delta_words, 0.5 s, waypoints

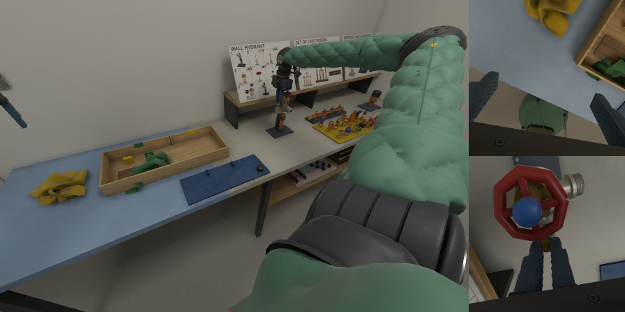R 246 405 927, 0 100 0, 46 0 -89, 11. L -653 262 397, 0 100 0, 74 0 67, 110. Head -42 41. Camera 1409, 0 66 75, 100 0 0

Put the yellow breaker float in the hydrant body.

R right 2 down 23 away 1 tipaway 0 close 11 L away 1 tipaway 0
